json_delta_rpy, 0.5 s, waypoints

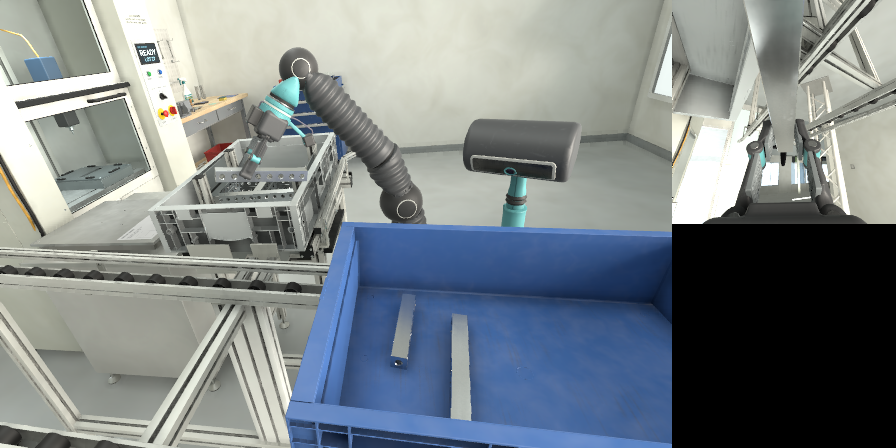R 442 -176 1107, 60 -19 -78, 25 97 -5, 25. Camera 691 541 1330, -48 -75 -46, -80 58 -11

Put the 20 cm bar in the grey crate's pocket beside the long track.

{"arm": {"position": {"x": 0.7, "y": -121.0, "z": -44.9}, "rotation": {"roll": 1.0, "pitch": 3.5, "yaw": -15.9}, "grip": 0.00}}
